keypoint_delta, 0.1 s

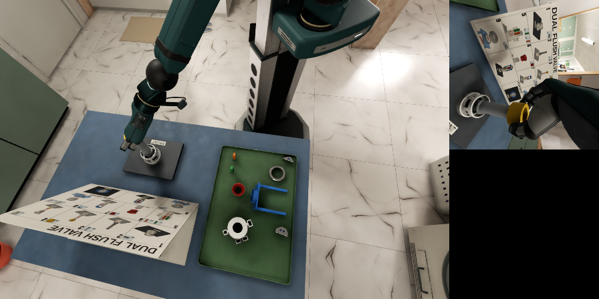R -321 547 290, -60 78 18, -28 1 -96, 40, tips 16 18 124, 21 73 126, 4 72 125. Base. Camera 1582, -7 91 40, 100 7 0

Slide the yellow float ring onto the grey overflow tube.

R499510500498500486506501514t501517497i500489498m500495499 B500500500
